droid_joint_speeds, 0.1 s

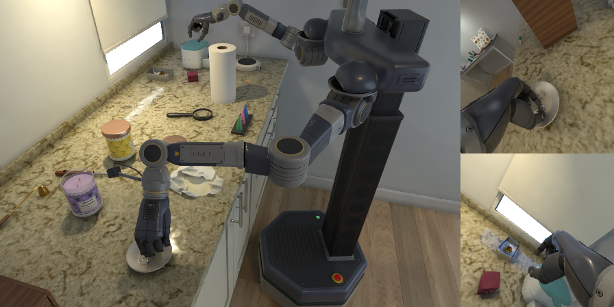R joints 83 84 -61 79 71 -56 7, 553 -557 199, 40 -10 -91, 88 -22 41, 16, tips 15 25 124, 15 68 125, 6 44 74, -10 40 66, -21 39 60. L joints 44 87 -88 48 50 -89 91, 606 500 22, 1 0 -100, -7 -100 0, 6, tips 15 -29 123, 16 -58 124, 7 -43 71, -10 -40 63, -21 -40 57. Torso joints 535. Base. Camera 423 985 678, -2 -80 -61, -100 3 -1

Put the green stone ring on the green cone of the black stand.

[0.00, 0.00, 0.00, 0.00, 0.00, 0.00, 0.00, 0.83, 0.000, 0.000, 0.000, 0.000, 0.000, 0.000, 0.000, 0.000, 0.000, 0.000, 0.000, 0.000, 0.000, 0.000, 0.000, -0.05, -0.01, 0.00, -0.12, 0.00, -0.03, -0.02, 0.96, 0.000, 0.000, 0.000, 0.000, 0.000, 0.000, 0.000, 0.000, 0.000, 0.000, 0.000, 0.000, -0.010, 0.000, -0.008, -0.001, 0.000, 0.000, 0.00]
